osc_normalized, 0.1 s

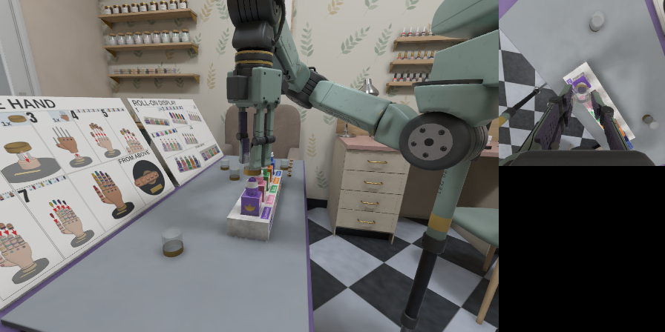R 580 111 165, 0 0 -100, 83 -56 0, 31. Base. Camera 497 505 263, 21 -94 -28, -97 -22 1

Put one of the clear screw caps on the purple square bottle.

[0.000, 0.000, -0.041, 0.000, 0.000, 0.000, 1.00, 0.000, 0.000, 0.000]
